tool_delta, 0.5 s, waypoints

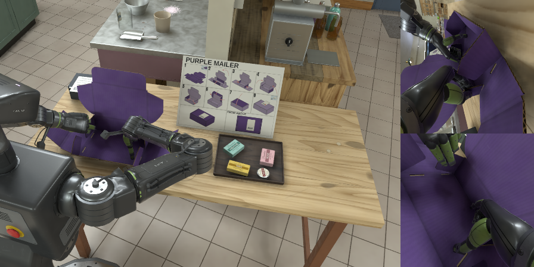R -235 1039 971, 1 100 -2, -32 2 95, 71, tips 17 -9 123, 15 110 121, 6 44 74, -10 40 66, -22 39 59. L -412 996 1028, 14 71 69, -98 0 19, 0, tips 13 -41 124, 24 -52 126, 7 -53 124, -10 -43 56, -22 -42 51. Base. Camera 1051, 3 70 71, 100 -5 0

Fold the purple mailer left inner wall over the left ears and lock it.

R479479426489492479500t498498501i501495503m500500500r500500500l500500500 L504500502499501500500t508471486i496516493m499510496r501501500l500500500 B500500500
